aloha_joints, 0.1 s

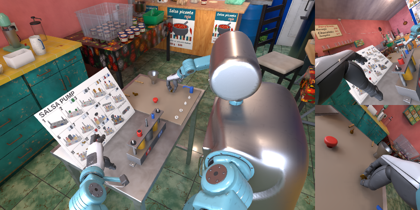R joints 108 95 -108 122 52 -57 58, 451 -460 25, 0 0 -100, 95 -32 0, 8, tips 16 34 124, 22 57 125, 4 57 126. L joints 63 78 -51 120 127 -28 -25, 488 193 176, 15 -62 -77, -64 53 -56, 96, tips 15 12 123, 21 -106 124, 4 -106 125. Torso joints 224. Base. Camera 153 509 730, 30 -71 -63, -93 -36 -3
[1.105, 1.365, -0.899, 2.093, 2.213, -0.488, -0.442, 1.00, 0.015, 0.012, 0.123, 0.021, -0.106, 0.124, 0.004, -0.106, 0.125, 1.877, 1.661, -1.887, 2.133, 0.906, -0.993, 1.016, 0.08, 0.016, 0.034, 0.124, 0.022, 0.057, 0.125, 0.004, 0.057, 0.126, 0.224, 0.000, 0.000, 0.000]

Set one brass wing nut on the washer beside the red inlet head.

[1.105, 1.366, -0.898, 2.092, 2.215, -0.488, -0.443, 1.00, 0.015, 0.012, 0.123, 0.021, -0.106, 0.124, 0.004, -0.106, 0.125, 1.914, 1.673, -1.808, 2.160, 0.993, -1.079, 0.955, 0.00, 0.016, 0.047, 0.120, 0.021, 0.050, 0.122, 0.004, 0.051, 0.123, 0.224, 0.000, 0.000, 0.000]
